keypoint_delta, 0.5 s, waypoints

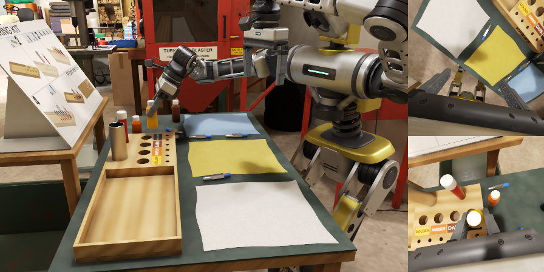R -180 330 1037, -56 82 -10, -18 0 98, 33. L 151 178 852, 0 100 0, -55 0 83, 110. Base. Camera 453, 0 37 93, 100 1 0

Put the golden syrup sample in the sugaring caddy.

R501507321498500520505500457 L500500500 B500500500
